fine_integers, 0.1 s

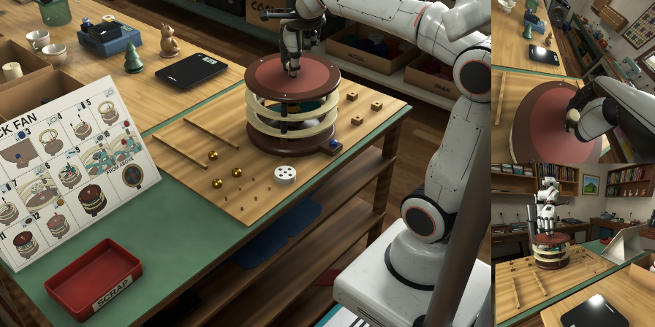R 559 -95 222, 0 -1 -100, 78 -63 1, 17, tips 22 49 176, 33 87 177, 9 86 178, -15 60 80, -31 60 72. Base. Camera -240 860 883, 56 -54 -62, -71 -70 -3
55878,-9469,22153,28255,13560,-63,1650,2163,4864,17551,3332,8705,17747,919,8584,17757,-1462,5996,7973,-3133,5973,7232,0,0,0

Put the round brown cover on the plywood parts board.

55881,-9461,23533,28248,13578,-58,146,2367,7294,16735,3114,7416,17345,859,7339,17244,-1494,6035,7932,-3026,5880,7265,-1,6,4
